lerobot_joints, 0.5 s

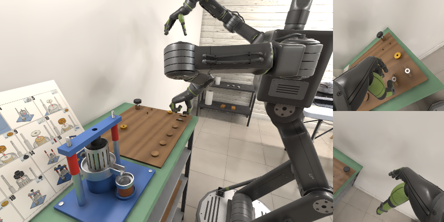R joints 119 43 -86 87 -96 89 -137, 548 -223 415, 0 0 -100, 100 0 0, 96, tips 15 -12 123, 21 106 124, 4 106 125, -13 107 122, -28 104 102. L joints 88 25 -114 122 38 -80 110, 409 46 45, -1 0 -100, -100 1 1, 14, tips 17 -26 106, 17 -68 108, 6 -43 75, -10 -40 66, -21 -39 60. Torso joints 455. Base. Camera 193 816 416, 32 -85 -41, -93 -37 4
{"right_j1.pos": 119.0, "right_j2.pos": 43.4, "right_j3.pos": -85.7, "right_j4.pos": 86.9, "right_j5.pos": -95.8, "right_j6.pos": 88.5, "right_j7.pos": -136.7, "right_grip.pos": 100, "right_thumb_x.pos": 15.0, "right_thumb_y.pos": -12.0, "right_thumb_z.pos": 123.1, "right_index_x.pos": 21.1, "right_index_y.pos": 105.6, "right_index_z.pos": 124.2, "right_middle_x.pos": 4.0, "right_middle_y.pos": 106.3, "right_middle_z.pos": 125.3, "right_ring_x.pos": -12.5, "right_ring_y.pos": 106.7, "right_ring_z.pos": 121.6, "right_little_x.pos": -28.1, "right_little_y.pos": 104.4, "right_little_z.pos": 102.2, "left_j1.pos": 87.9, "left_j2.pos": 24.9, "left_j3.pos": -113.8, "left_j4.pos": 122.4, "left_j5.pos": 37.8, "left_j6.pos": -80.4, "left_j7.pos": 110.0, "left_grip.pos": 15, "left_thumb_x.pos": 17.5, "left_thumb_y.pos": -26.4, "left_thumb_z.pos": 106.3, "left_index_x.pos": 17.2, "left_index_y.pos": -67.8, "left_index_z.pos": 107.8, "left_middle_x.pos": 6.2, "left_middle_y.pos": -43.4, "left_middle_z.pos": 74.6, "left_ring_x.pos": -9.9, "left_ring_y.pos": -40.0, "left_ring_z.pos": 66.5, "left_little_x.pos": -20.8, "left_little_y.pos": -39.0, "left_little_z.pos": 59.6, "t1.pos": 455.1, "forward.pos": 0.0, "left.pos": 0.0, "turn_left.pos": 0.0}

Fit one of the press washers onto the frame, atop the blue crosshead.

{"right_j1.pos": 119.0, "right_j2.pos": 43.4, "right_j3.pos": -85.7, "right_j4.pos": 86.8, "right_j5.pos": -95.8, "right_j6.pos": 88.5, "right_j7.pos": -136.7, "right_grip.pos": 100, "right_thumb_x.pos": 14.9, "right_thumb_y.pos": -12.0, "right_thumb_z.pos": 123.1, "right_index_x.pos": 21.1, "right_index_y.pos": 105.6, "right_index_z.pos": 124.3, "right_middle_x.pos": 3.9, "right_middle_y.pos": 106.3, "right_middle_z.pos": 125.3, "right_ring_x.pos": -12.6, "right_ring_y.pos": 106.7, "right_ring_z.pos": 121.6, "right_little_x.pos": -28.2, "right_little_y.pos": 104.3, "right_little_z.pos": 102.2, "left_j1.pos": 86.6, "left_j2.pos": 24.6, "left_j3.pos": -114.4, "left_j4.pos": 121.8, "left_j5.pos": 36.3, "left_j6.pos": -80.1, "left_j7.pos": 110.3, "left_grip.pos": 15, "left_thumb_x.pos": 17.5, "left_thumb_y.pos": -26.3, "left_thumb_z.pos": 106.3, "left_index_x.pos": 17.2, "left_index_y.pos": -67.9, "left_index_z.pos": 107.9, "left_middle_x.pos": 6.2, "left_middle_y.pos": -43.5, "left_middle_z.pos": 74.7, "left_ring_x.pos": -10.0, "left_ring_y.pos": -40.1, "left_ring_z.pos": 66.7, "left_little_x.pos": -20.4, "left_little_y.pos": -39.1, "left_little_z.pos": 59.9, "t1.pos": 455.1, "forward.pos": 0.0, "left.pos": 0.0, "turn_left.pos": 0.0}
